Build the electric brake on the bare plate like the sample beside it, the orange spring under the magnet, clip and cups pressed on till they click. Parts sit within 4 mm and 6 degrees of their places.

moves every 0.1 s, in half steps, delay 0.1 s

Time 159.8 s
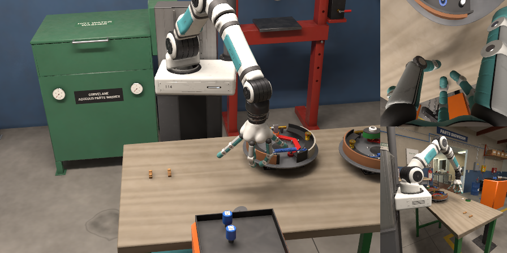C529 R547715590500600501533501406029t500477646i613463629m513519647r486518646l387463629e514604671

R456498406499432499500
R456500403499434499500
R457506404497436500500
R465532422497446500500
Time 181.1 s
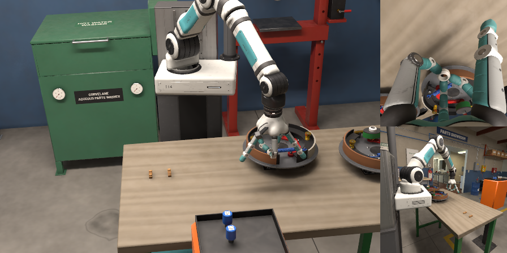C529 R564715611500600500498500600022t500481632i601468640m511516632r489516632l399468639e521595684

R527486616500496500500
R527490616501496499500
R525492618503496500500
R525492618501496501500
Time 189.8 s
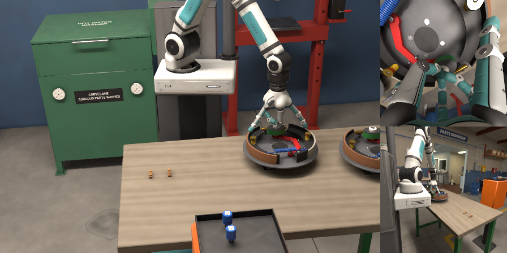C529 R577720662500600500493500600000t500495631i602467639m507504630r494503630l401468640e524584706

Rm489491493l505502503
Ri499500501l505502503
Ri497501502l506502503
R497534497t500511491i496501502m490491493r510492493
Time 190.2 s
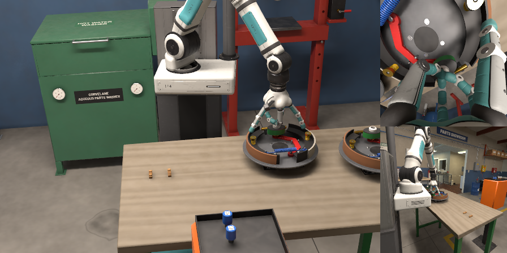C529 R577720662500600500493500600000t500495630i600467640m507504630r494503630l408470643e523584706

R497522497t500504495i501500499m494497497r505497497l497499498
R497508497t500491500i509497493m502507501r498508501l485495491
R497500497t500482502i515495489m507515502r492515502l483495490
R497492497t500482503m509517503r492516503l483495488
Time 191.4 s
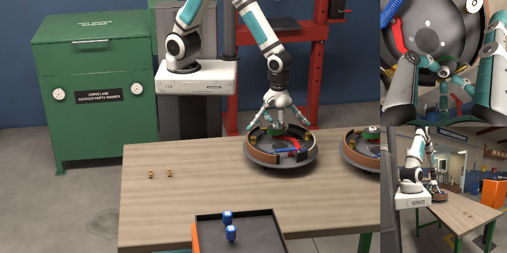C529 R577719661500600500493500600033t500475632i611464631m514520633r485520633l389464631e523583707

R499508501i503499497
R499512501
R497510503
R496504502
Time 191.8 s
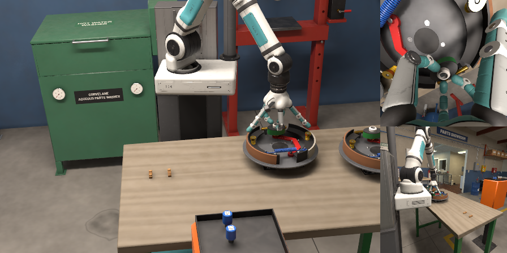C529 R577721661500600500493500600033t500476632i611464631m514520633r485520633l389464631e524584706

R497500500
R499500501
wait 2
Rt500501500i502499498m499498500r501498500l499500499
Rt500505500m497495500r503496500
Rr503496500
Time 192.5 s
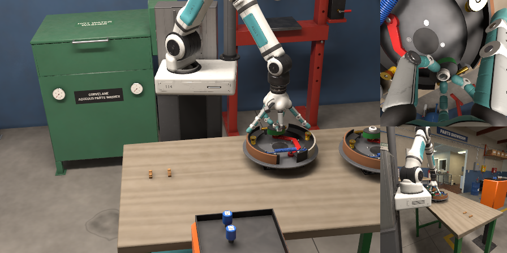C529 R577722661500600500493500600032t500476632i612464630m514519633r486519633l389464631e524584706

Rt500505500m497495499r503496499l498499498
Rt500502500m497495499r503496499
Rt500500499m499499499r501499499
Rt500501499i498501502m499499499r501499499l500500499
R497498500t500502498i497501503l502501501
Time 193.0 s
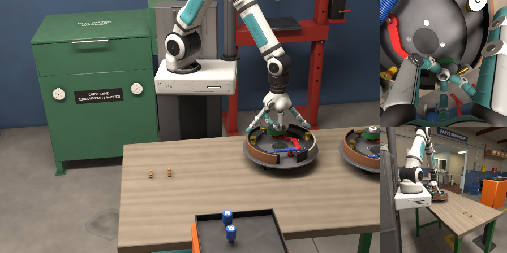C529 R577722661500600500493500600023t500480633i613463629m511515633r488516633l389464631e524584706

R497496500t500502499i496502504l502501502
R499492501
R499492501
R499492501i498500501m499498499r501498499l500500499
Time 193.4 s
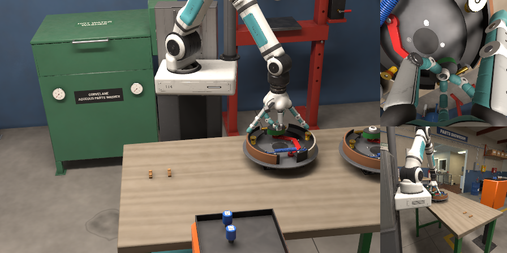C529 R577721661500600500493500600023t500480632i609465633m511516633r488516633l392465634e523584706

hold
R499496501l501500500
Ri497501503m499499499r501499499l503501503
Rl503501502
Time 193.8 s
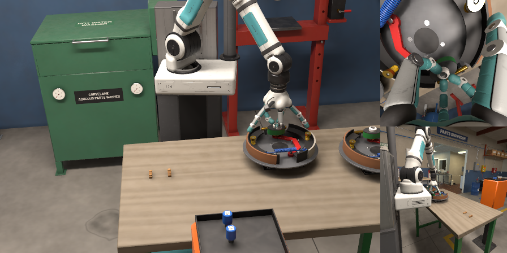C529 R577720661500600500493500600021t500481632i607465634m511514633r489515632l393465634e523584707

Rl504501503
Ri500501500l501500500
Ri501500499m500499500r500499500l498499499
R497496500t500499500i502499498m500501500r500501500l497499498
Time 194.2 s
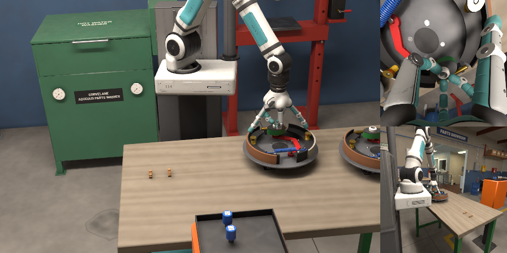C529 R577720661500600500493500600021t500481632i604466637m511514633r489515632l396466636e523584707

R497494500m501501500r499501500
R499492501t500498500i504498497r499501500
R499484501t500497500m502503500r498502500l499500499
R499472501t500494500i507498494m504506500r497505500l496499497
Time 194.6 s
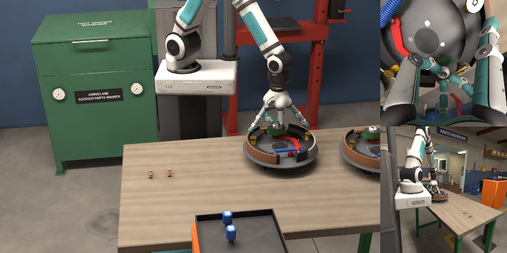C529 R577719661500600500493500600023t500480632i605466636m511515633r488516632l394465635e522583707

R500452503t500491500m506508500r495507500l495498496
R502432507t500490502i505499495m507509501r494509501l495498496
R511414518t500489506m507509505r493510505
R521404530t500490509i503499498m507510509r493510509
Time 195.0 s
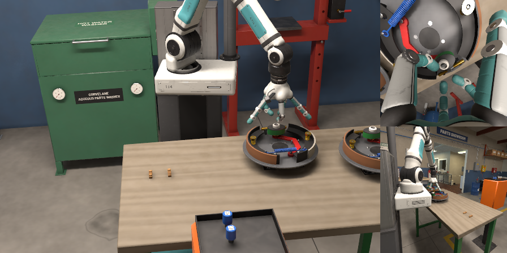C529 R577708662500600500493500600043t500470633i610464631m518524633r483524633l389464631e516579713

R537410545t500490511m505507509r493510512l498500498
R549428559m505507508
R555454567
R554476565l497499497
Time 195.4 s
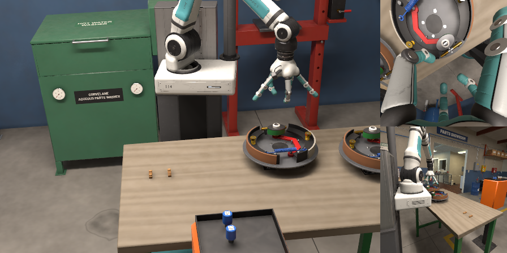C529 R586690672500600500493500600068t500458645i613463629m525534644r475535645l389464631e513576721

R541496551m500500501
R524508533
R509510517t500499500
hold
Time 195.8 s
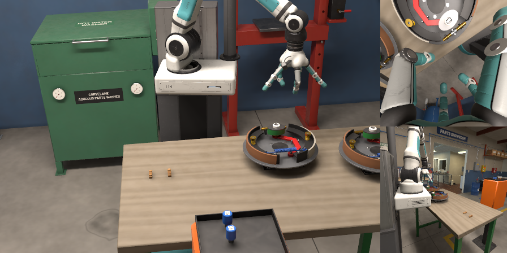C529 R594690682499600500493500600070t500458645i613463629m525535645r475535646l388464630e515577722

hold
hold
hold
hold
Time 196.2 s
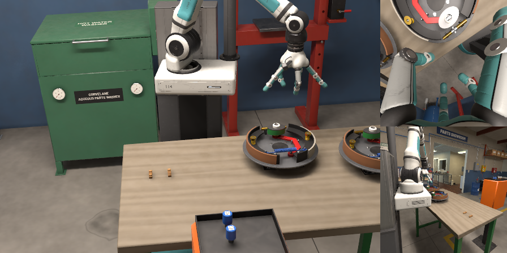C529 R594690682500600500493500600070t500457646i613463629m525535645r475535646l388464630e515577722

hold
hold
hold
hold
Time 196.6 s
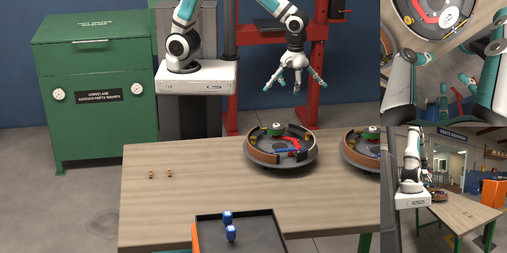C529 R594690682500600500493500600070t500457646i613463629m525535645r475535646l388464630e515577722

hold
hold
hold
hold
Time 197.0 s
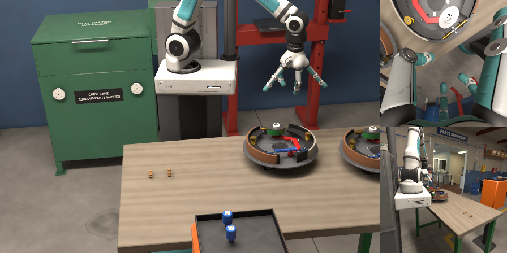C529 R594690682500600500493500600070t500457646i613463629m525535645r475535646l388464630e515577722

done
